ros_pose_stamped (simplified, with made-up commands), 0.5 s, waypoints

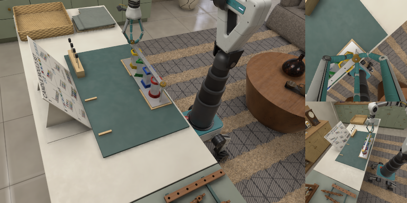R 410 -328 933, 0 0 -100, -97 -25 0, 22, tips 0 -17 199, 16 7 199, -14 12 199. Base. Camera 881 711 1664, -37 -58 -73, -89 44 10
pose: {position: {x: 0.4097, y: -0.3281, z: 0.9334}, orientation: {x: -0.791, y: 0.612, z: -0.001, w: 0.002}}
gripper: {position: 0.0224}
thumb: {thumb_x: 0.0000, thumb_y: -0.0171, thumb_z: 0.1987}
index: {index_x: 0.0163, index_y: 0.0066, index_z: 0.1987}
middle: {middle_x: -0.0136, middle_y: 0.0119, middle_z: 0.1988}
base: {forward: 0.0000, left: 0.0000, turn_left: 0.000}

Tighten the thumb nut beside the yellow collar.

pose: {position: {x: 0.4097, y: -0.3276, z: 0.9348}, orientation: {x: -0.796, y: 0.605, z: -0.001, w: 0.003}}
gripper: {position: 0.0261}
thumb: {thumb_x: 0.0000, thumb_y: -0.0185, thumb_z: 0.1987}
index: {index_x: 0.0184, index_y: 0.0080, index_z: 0.1989}
middle: {middle_x: -0.0163, middle_y: 0.0125, middle_z: 0.1992}
base: {forward: 0.0000, left: -0.0002, turn_left: 0.000}
